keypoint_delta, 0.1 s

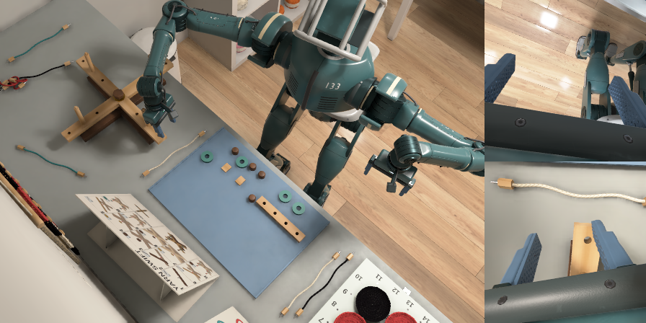R -216 1453 857, 16 98 -10, -50 -1 -87, 60. L 472 1340 610, 0 100 1, -82 0 57, 110. Base. Camera 2370, 3 89 45, 100 -3 0

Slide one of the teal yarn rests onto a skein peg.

R533509483472504518487504510 L500500500 B500500500
